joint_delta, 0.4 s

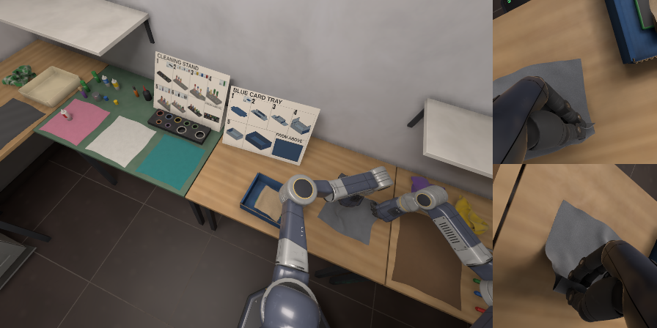R joints 26 84 -84 69 90 -82 -121, 590 -110 115, 62 1 -79, -74 36 -57, 0, tips 14 46 122, 22 56 125, 4 57 125, -13 52 122, -27 54 110. L joints 7 93 -99 58 92 -88 -116, 591 74 116, 61 23 -75, 75 11 65, 0, tips 14 -43 125, 20 -52 126, 4 -50 127, -13 -47 122, -27 -48 109. Torso joints 500. Base. Camera 61 334 1004, 48 15 -86, 37 -93 5

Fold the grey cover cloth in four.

R513496501528497500522500t503513495i498491496m500495498r500500500l500500500 L516499506529501503507500t504472489i500516494m501509495r500500500l500500500 B500500500
